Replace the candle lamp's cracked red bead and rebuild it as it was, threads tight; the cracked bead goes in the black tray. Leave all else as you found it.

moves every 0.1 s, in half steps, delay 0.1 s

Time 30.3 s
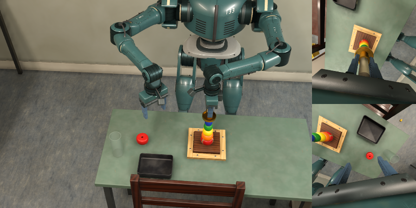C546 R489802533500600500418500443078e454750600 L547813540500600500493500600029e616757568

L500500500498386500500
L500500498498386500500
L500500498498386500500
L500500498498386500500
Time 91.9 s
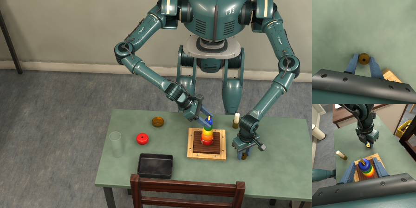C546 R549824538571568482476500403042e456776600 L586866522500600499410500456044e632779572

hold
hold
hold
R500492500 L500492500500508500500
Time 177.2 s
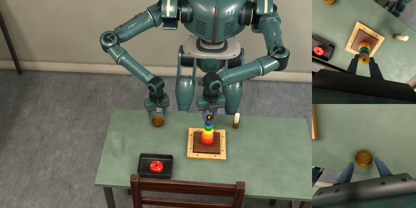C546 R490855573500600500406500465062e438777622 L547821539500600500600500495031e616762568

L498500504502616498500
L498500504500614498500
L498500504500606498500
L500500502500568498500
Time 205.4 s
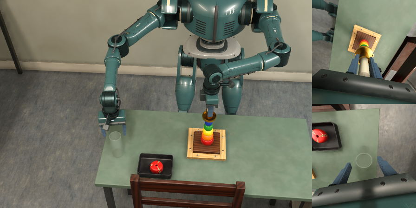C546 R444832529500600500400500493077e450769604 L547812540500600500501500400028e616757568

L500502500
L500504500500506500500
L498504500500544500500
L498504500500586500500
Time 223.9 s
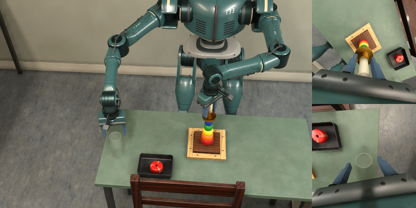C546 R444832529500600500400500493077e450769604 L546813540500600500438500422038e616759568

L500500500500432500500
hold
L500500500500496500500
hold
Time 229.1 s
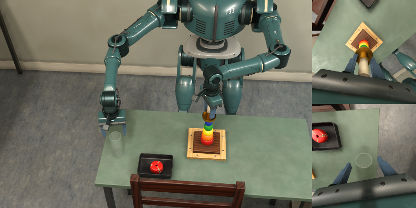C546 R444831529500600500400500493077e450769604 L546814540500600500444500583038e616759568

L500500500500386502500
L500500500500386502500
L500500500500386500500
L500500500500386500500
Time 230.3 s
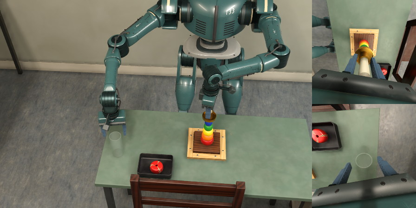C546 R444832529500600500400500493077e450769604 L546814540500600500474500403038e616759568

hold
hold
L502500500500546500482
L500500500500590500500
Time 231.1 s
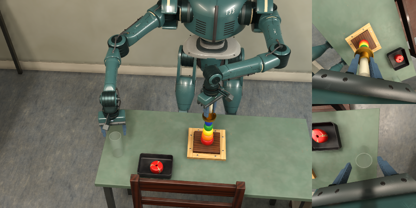C546 R444831529500600500400500493077e450769604 L547814540500600499412500452029e616759568

L498500500502610500500
L498500500502610498500
L498500500500610498500
L498500500500610500500
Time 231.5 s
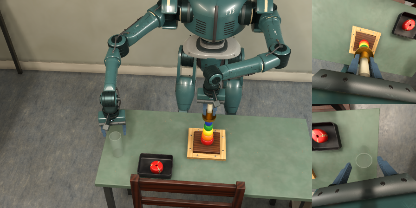C546 R444831529500600500400500493077e450769604 L547814540500600500405500530029e616759568

L500500500500610500500
L498500500500610498500
L498500500500610498500
L498500500500610498500
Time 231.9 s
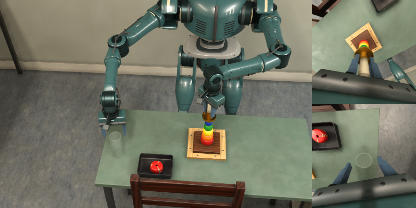C546 R444831529500600500400500493077e450769604 L547814540500600500456500590029e616759568

L498500500500610500500
L498500500500608500500
L498500500500610500500
L498500500502610500500
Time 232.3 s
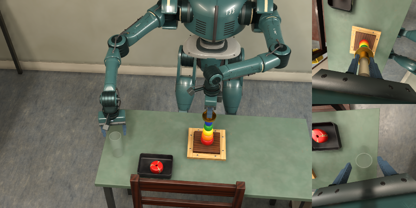C546 R444831529500600500400500493077e450769604 L547814540500600500534500594029e616759568

L498500500502610500500
L498500502500608500500
L498500502500610498500
L498500502500608498500
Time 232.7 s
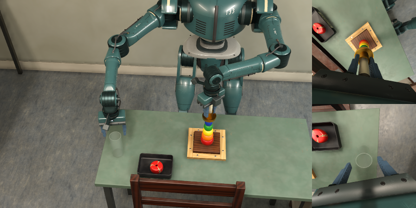C546 R444832529500600500400500493077e450769604 L547814540499600500591500541029e616759568

L498500502502602498500
R500502500 L498500502502596498500
R500516500 L500500500500584498500
R500534502 L500500500500572498500
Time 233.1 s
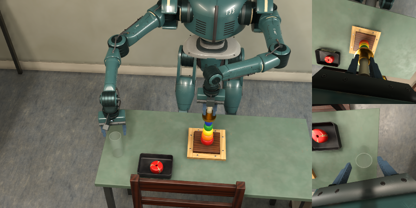C546 R444832529500600500400500493077e450770604 L547814540500600500596500471029e616759568

R500548502 L500500498500558498500
R500552502 L498500500500550498500
R502546500 L500500500500538498500
R500534500 L500500502500528500500
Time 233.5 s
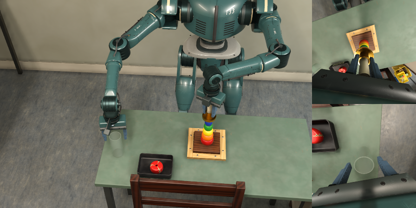C546 R444840529500600500400500493077e451773603 L547814540500600500579500439030e616759568

R500518500 L500500502500516500500
hold
L498500500
hold
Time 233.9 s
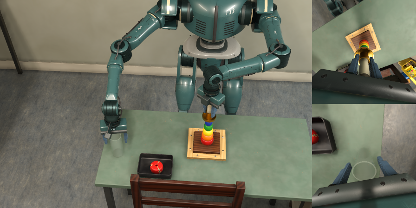C546 R444845529500600500400500493077e452775603 L547814540500600500571500429029e616759568

L498500500500502498500
L498500500500516498500
L498500500500532500500
L500500500500534500500
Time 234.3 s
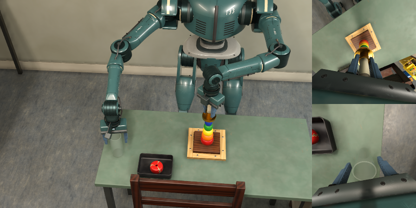C546 R444845529500600500400500493077e452775603 L547814540500600500562500422029e616759568

L500500502500530500500
L500500502500526498500
L498500500500520498500
L498500500
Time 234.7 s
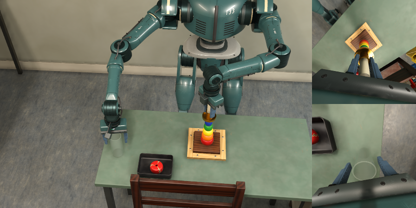C546 R444845529500600500400500493077e452775603 L547814540500600500550500413029e616759568

hold
hold
R500500500500500500472 L500500500500504500535
hold
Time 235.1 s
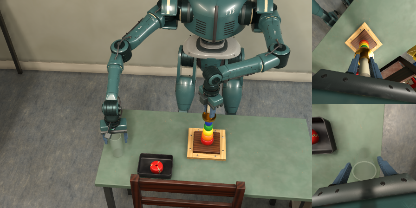C546 R444845529500600500400500493072e452775603 L547814540500600501547500412032e616759568

L500500500
hold
hold
L500500500
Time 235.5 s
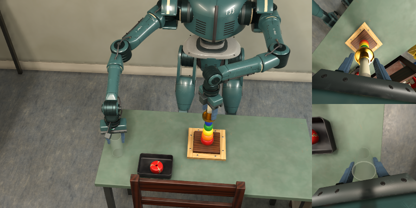C546 R444845529500600500400500493052e452775603 L546814540501600501546500411064e616759568

hold
R500500500500500498496
R500488500 L500488500500492500500
R500466500500496500500 L500466500500478500500
R504434500500490500500 L500442502500464500500
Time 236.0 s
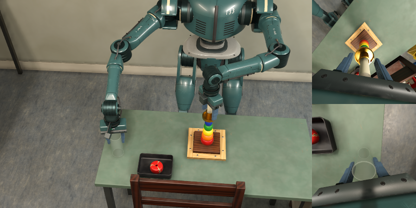C546 R444843529500600500400500492052e451774603 L546812540501600500550500413064e615757568

R512408501500486500500 L500422502498454500500
R522390502500486500500 L502412502500446500500
R530382503500484500500 L502410502500444502500
R534380502500482500500 L515424504500444500500
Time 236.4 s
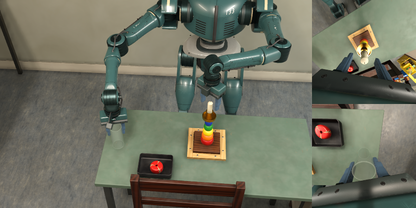C546 R447827529500600499401500484052e448767605 L547798540501600500574500432064e615751568

R534378502502482500500 L537448510500444500500
R537380504502482500500 L564472519500442500500
R545382503500482500500 L589490524500438500500
R553386502500482500500 L602498529500434500500
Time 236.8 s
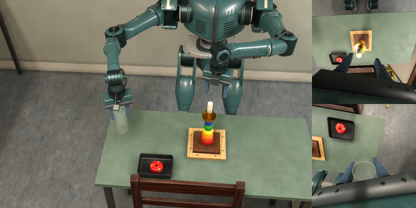C546 R455798530500600500405500469052e449754604 L557786543500600500596500474064e628745570

R563392503500480500500 L606500531500432500500
R575402506500480500500e527444487 L610500530500430500500
R589416508500480500500e531432489 L610500530500430500500
R602432509500480500500e537430488 L608500530500432500500
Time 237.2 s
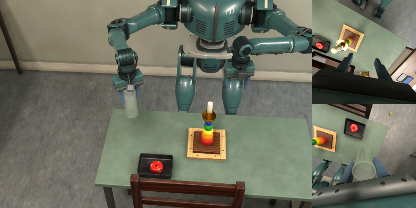C546 R470776532500600500410500456052e454742601 L579786549500600500597500524064e651746576

R612446510500478500500e541444487 L604500531502434500500
R616464511500480498500e544454483 L591502526502442500500e580500551
R620480511500482498500e546464481 L570500518500456500500
R622490511500482500500e551480474 L542500512500472500500
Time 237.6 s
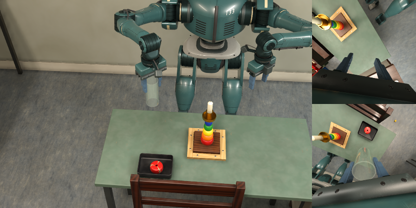C546 R491766533500600500417500444052e461734599 L598786554500600500579500561064e665747585

R626496510500482500500e559490469 L517500506
R626500510502482498500e565492469 L504500502
R624500510500482498500 L500500500500500500500
R620500511500484500500
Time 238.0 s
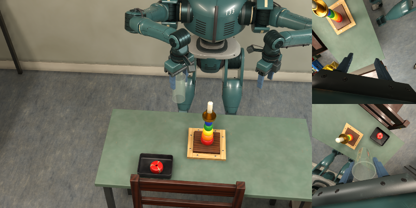C546 R520765536500600500426500432052e477730592 L604786556500600500571500570064e669747589

R618500511500484500500
R599506507500486500500
R571520506500488498500
R541542504500488498500
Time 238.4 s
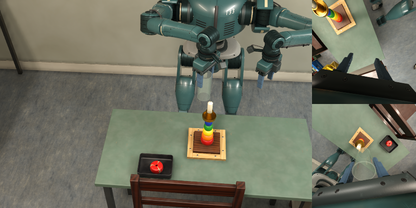C546 R543766538500600500434500424052e491730587 L604786556500600500571500570064e669747589

R516564500500488500500
R502578500500488500500
R498584500500488500500
R498576502500490500500
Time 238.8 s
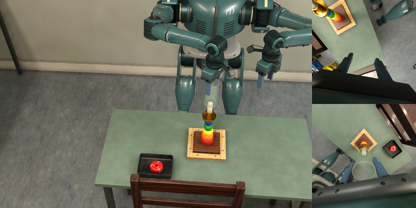C546 R547780538500600500441500419052e489737585 L604786556500600500571500570064e669747589

R500564502500492500500
R500540500500494498500
R500518500
hold
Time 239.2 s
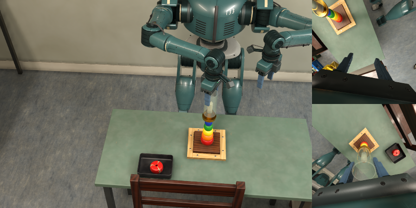C546 R547792538501600500446500416052e487742584 L604786556500600500571500570064e669747589

hold
hold
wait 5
R498508500
R498516500
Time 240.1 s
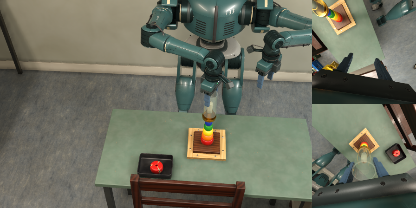C546 R547792538501600500446500416052e487742584 L604786556500600500571500570064e669747589

R498518500
R500514500
hold
R500502500
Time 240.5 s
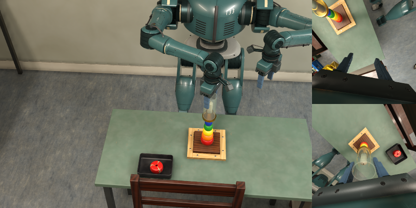C546 R547795538501600500446500416052e487744584 L604786556500600500571500570064e669747589

hold
hold
R500506500
R500512500
R500510500
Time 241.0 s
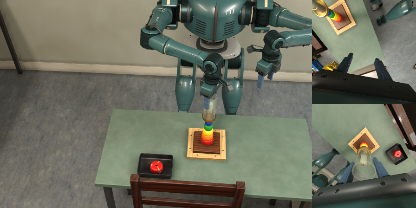C546 R547797538501600500446500416052e487745584 L604786556500600500571500570064e669747589

R500504500
hold
hold
R500502500500500500535
hold
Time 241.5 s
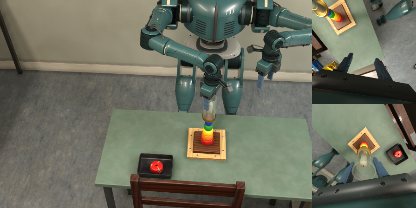C546 R547797538500600500446500416052e487745584 L604786556500600500571500570064e669747589

hold
hold
hold
hold
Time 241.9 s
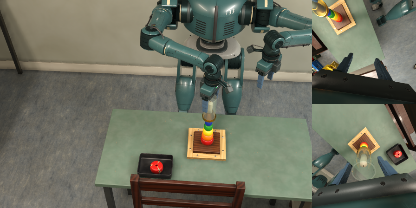C546 R547798538500600500446500416087e487745584 L604786556500600500571500570064e669747589

R500488500500502500500
R500468500500504500500
R500444500500508500500
R500426500500510502500
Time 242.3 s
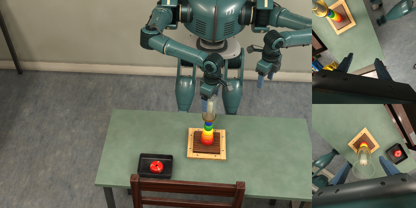C546 R547795538501600500445500417087e487743584 L604786556500600500571500570064e669747589

R491426505500512500500
R473442515500514500500
R447466528500514500500
R422486541500514500500e419486531
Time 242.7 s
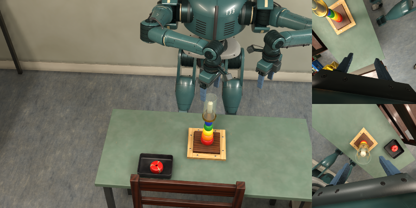C546 R544780540500600500438500422087e486737586 L604786556499600500571500570064e669747589

R407496551500516500500e402492543
R397500556500518500500e399498551
R396500556502518500500
R394500558502516500500
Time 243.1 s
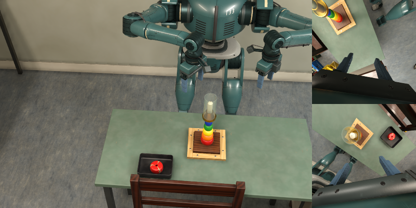C546 R523778551501600499428500431087e461735598 L604786556499600500571500570064e669747589

R396500558502516502500
R401500555502516502500
R416500545502514502500
R435500533500512500500
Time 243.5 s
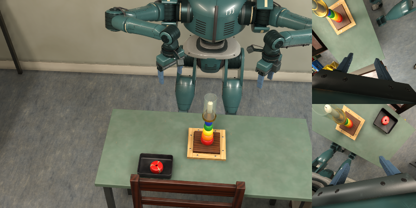C546 R504778562500600500421500439087e447738610 L604786556499600500571500570064e669747589

R462502520
R483500510
hold
hold
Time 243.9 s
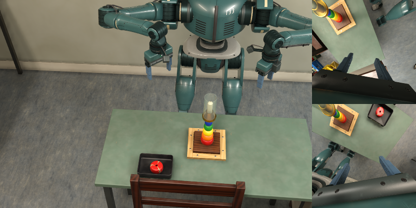C546 R494778567501600499418500443087e441740618 L604786556499600500571500570064e669747589

hold
hold
hold
hold
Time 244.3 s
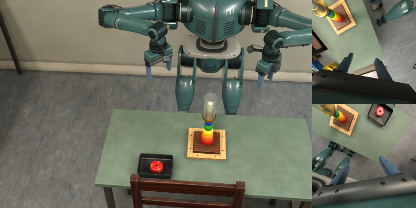C546 R494778567500600500418500443087e441740617 L604786556500600500571500570064e669747589

hold
hold
hold
hold
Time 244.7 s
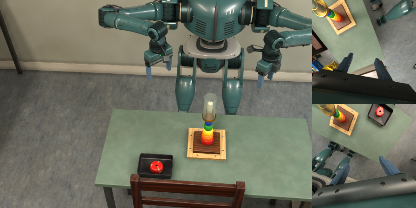C546 R494778567500600500418500443087e441740617 L604786556500600500571500570064e669747589

done
